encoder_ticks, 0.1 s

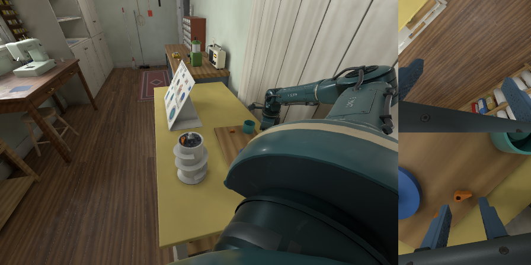R joints 49 100 -83 70 -71 61 -49, 233 -708 859, 0 -1 -100, 24 -97 1, 39. L joints 157 8 -130 64 -24 105 -140, 409 81 1344, 0 0 -100, 0 100 0, 110. Torso joints 404. Base. Head -50 38. Camera 85 -66 1345, 51 -60 -62, -76 -64 0
2603,3188,1106,2844,1243,2745,1496,39,3829,2142,571,2778,1777,3241,457,110,404,0,0,2048,1481,2480

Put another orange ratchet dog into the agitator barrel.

2596,3175,1093,2835,1251,2727,1476,39,3829,2142,571,2778,1777,3241,457,110,404,0,0,2048,1482,2480
